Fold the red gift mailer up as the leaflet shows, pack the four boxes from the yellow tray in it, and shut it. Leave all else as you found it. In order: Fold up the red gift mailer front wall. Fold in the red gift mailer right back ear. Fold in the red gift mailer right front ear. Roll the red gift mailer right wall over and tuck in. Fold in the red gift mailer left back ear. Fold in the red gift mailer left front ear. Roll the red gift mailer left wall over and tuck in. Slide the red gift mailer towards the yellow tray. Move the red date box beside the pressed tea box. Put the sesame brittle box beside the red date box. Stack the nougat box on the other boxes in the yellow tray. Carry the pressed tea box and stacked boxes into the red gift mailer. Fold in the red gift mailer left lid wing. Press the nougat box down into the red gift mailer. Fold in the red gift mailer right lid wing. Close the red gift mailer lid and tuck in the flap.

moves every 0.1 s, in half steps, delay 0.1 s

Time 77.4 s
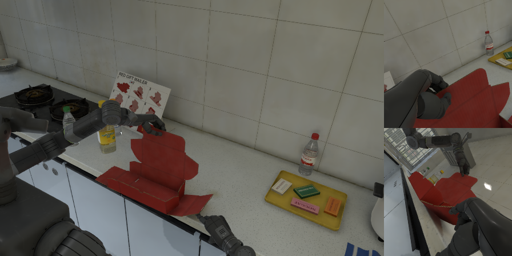C530 R520713443467570563451430552066t515491624i515602625m506543574r491540566l479539559e490717365 L472661506545589500439531427000t518440615i521429625m504434624r488436621l473417610e367667489

R477432544471486488500i500505498 Li500521494r500501500
R472440546471484490500i500506498 Lr500499500
R466446548471482490500i500507498e551442544
R460452547471482488500e547438544
R463462537477486488500e535448537 Li500520494r500503499
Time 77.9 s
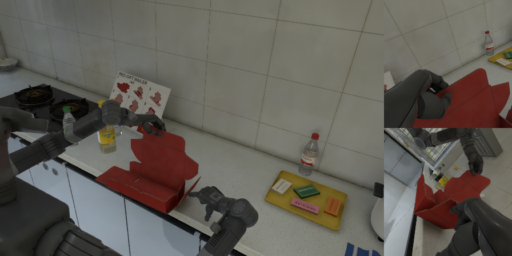C530 R513698454468588536436452560068t515491624i515604624m506543574r491540566l479539559e503703376 L472661506545589500439531427000t518440615i521429625m504434624r488436621l473417610e367667489

R478478520488492493500e517472519
Ri499501499
Li500521494r500500501
Ri499500500
Lr500499500
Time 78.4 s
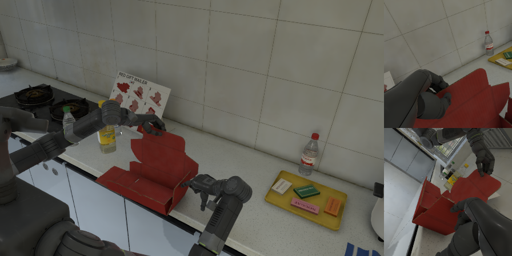C530 R509695457470591527431459560068t515491624i514605623m506543574r491540566l479539559e505699379 L472661506545589500439531427000t518440615i521429625m504434624r488437621l473417610e367667489

Ri501497501m500500501 Li500520494r500498500
Rt500499500i502498501m499501510r499499504l500500501
R496498500t500498499i503501500m498509529r499499521l502496511 Lr500502499
Rt500497499i504503500m498536546r497523549l499507535
Ri504503499m498558538r496551551l495538547 Lr500504499
